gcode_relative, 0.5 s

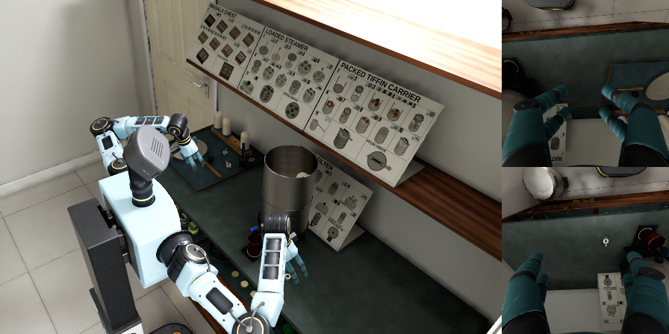R 382 -311 282, 29 0 -96, 0 100 0, 112, tips 18 -67 131, 19 66 131, -19 66 131, -19 -66 131. L 384 308 281, 29 0 -96, 0 100 0, 43, tips 19 30 131, 19 -30 131, -19 -29 131, -19 29 131. Base. Camera -220 -881 1317, 47 62 -62, 82 -57 5

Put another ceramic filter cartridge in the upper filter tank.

T1 G91 G1 X-0.7 Y1.4 Z0.6 A-0.1 B0.0 C0.0 S111.7
T2 G91 G1 X-0.7 Y1.4 Z-0.1 A-0.1 B0.0 C0.0 S43.3
M100 (base) 0.6 142.0 -16.8
